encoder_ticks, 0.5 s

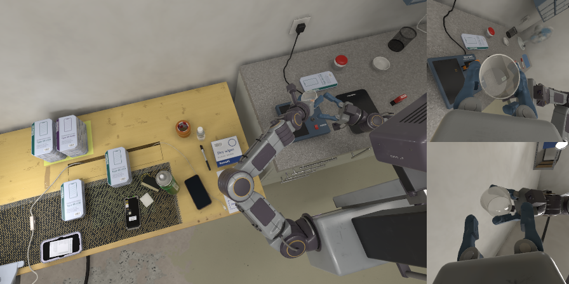R joints 126 52 49 124 -24 12 -86, 437 -48 1143, 57 82 8, -81 57 -13, 72. L joints 127 36 73 105 22 -3 157, 471 -4 1154, 53 -76 -37, -54 -64 55, 55. Torso joints 431. Base. Camera 115 441 1913, 34 -8 -94, -24 -97 -1
3485,2638,2601,3458,1778,2181,1066,72,3498,2461,2876,3241,2298,2009,3837,55,431,0,0,2048

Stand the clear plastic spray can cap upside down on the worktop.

3449,2513,2639,3359,1772,2211,1113,72,3498,2461,2877,3242,2299,2008,3837,50,431,0,0,2048
